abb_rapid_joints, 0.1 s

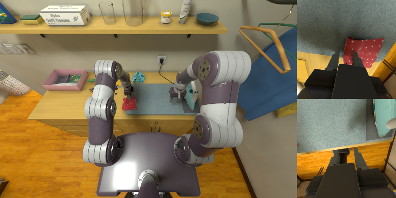R joints -1 11 25 111 -1 33 -1, 392 -187 1071, 0 0 -100, 3 -100 1, 46. L joints -2 53 7 87 1 34 -88, 509 167 946, -4 -1 -100, -100 -1 4, 42. Torso joints 816. Base. Head 0 57. Camera 13 0 1679, 54 0 -84, 0 -100 0
T_ROB_R: MoveAbsJ [-0.5,11.1,25.1,110.8,-0.5,32.7,-0.6], vmax, fine, tool0;
T_ROB_R: g_MoveTo 46.0;
T_ROB_L: MoveAbsJ [-2.5,53.3,7.5,87.2,1.1,34.0,-88.1], vmax, fine, tool0;
T_ROB_L: g_MoveTo 42.0;
Set_torso [816.4];
Set_base [0.0,0.0,0.0];
Set_head [0.1,57.3];

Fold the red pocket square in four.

T_ROB_L: MoveAbsJ [-2.5,53.5,7.7,87.3,1.0,33.4,-88.0], vmax, fine, tool0;
Set_base [0.0,0.1,0.0];
